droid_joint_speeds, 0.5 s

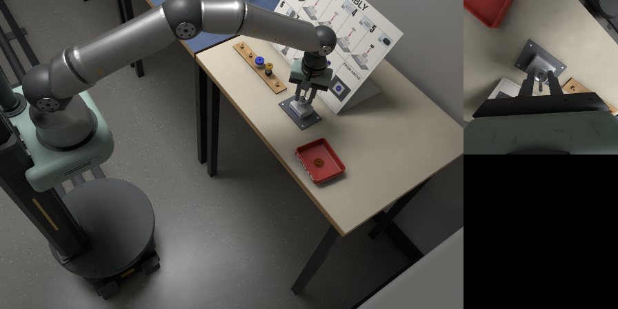R joints 22 57 -2 57 2 66 -64, 672 -260 68, 0 0 -100, -65 76 0, 29. Torso joints 474. Base. Camera 6 -800 1030, 33 43 -84, 84 -54 5

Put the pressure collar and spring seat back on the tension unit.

[0.00, -0.02, 0.00, 0.00, 0.00, 0.02, 0.00, 0.60, 0.000, 0.000, 0.000, 0.000]
